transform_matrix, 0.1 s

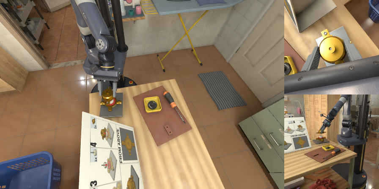R 447 173 980, 58 -3 -81, -6 -100 0, 57. Base. Camera 774 362 1507, -53 -3 -84, -7 100 0
matrix: 0.810 -0.056 0.584 0.447 -0.045 -0.998 -0.034 0.173 0.585 0.001 -0.811 0.980; gripper: 0.057
base: 0.000 0.000 0.000

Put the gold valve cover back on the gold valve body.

matrix: 0.812 -0.061 0.581 0.447 -0.046 -0.998 -0.040 0.172 0.583 0.006 -0.813 0.964; gripper: 0.050
